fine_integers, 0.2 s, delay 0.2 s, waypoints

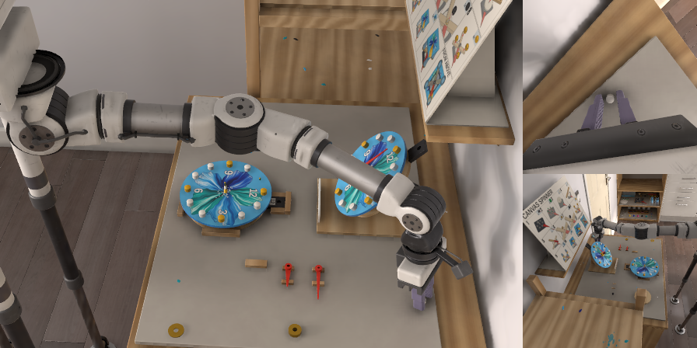R 947 -190 29, 15 -10 -98, -56 -83 0, 24. Base. Camera 658 -942 1089, -1 72 -70, 100 1 -1
94651,-19009,2855,29448,-8925,2657,2449,0,0,0

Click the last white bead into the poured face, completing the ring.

94705,-19017,2794,29457,-8888,2630,49,-31,-25,-1
